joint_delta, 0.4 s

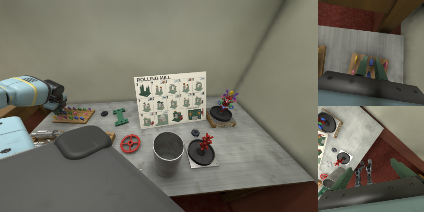R joints 138 37 -82 77 -76 115 -136, 535 -257 384, 0 0 -100, 0 -100 0, 110. L joints 93 100 -98 65 77 -64 97, 187 868 41, -22 39 -89, 84 54 3, 21. Torso joints 426. Base. Head 36 41. Camera 172 50 522, 61 44 -66, 59 -81 0

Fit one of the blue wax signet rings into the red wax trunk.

L500500500500500500500486 B500500500
